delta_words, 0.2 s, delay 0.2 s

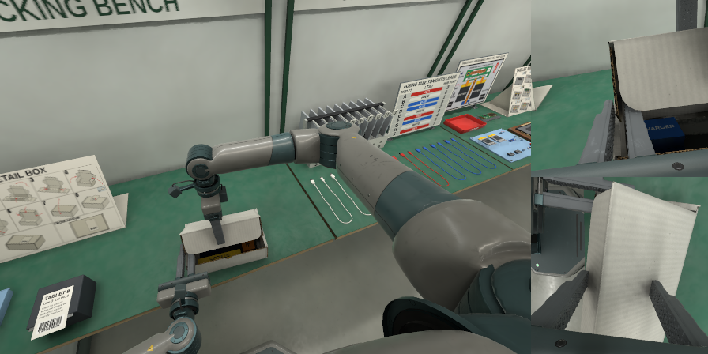R -148 616 366, 3 99 -12, -26 13 96, 86. L -253 663 322, -26 19 95, 96 -1 26, 14. Base. Camera 774, 0 72 69, 100 0 0

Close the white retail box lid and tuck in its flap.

R right 1 down 10 near 1 tipaway 4 tipleft 1 close 1 L left 9 up 12 near 102 tipnear 3 cw 2 tipleft 8 open 16 B500500500
